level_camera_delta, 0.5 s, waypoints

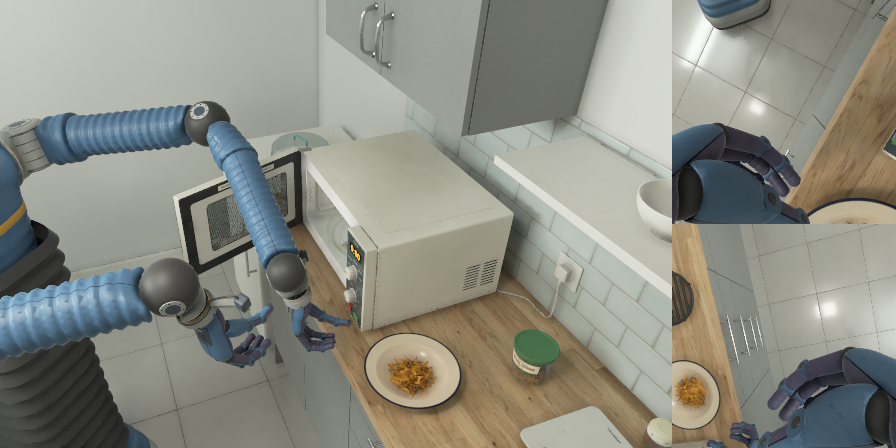R -120 741 725, 56 43 70, -15 89 -43, 46, tips 15 11 144, 23 72 143, 5 72 142, -10 73 138. L 16 1003 971, 81 58 10, 57 -82 6, 46, tips 14 -11 144, 23 -71 142, 6 -72 142, -10 -73 137. Camera 2054, 1 58 81, 100 -1 0

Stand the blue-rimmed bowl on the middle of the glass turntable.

R498498494500500501499t501500500r500500500 L522566466500504497501t500500500i500500500m500500500r500500500
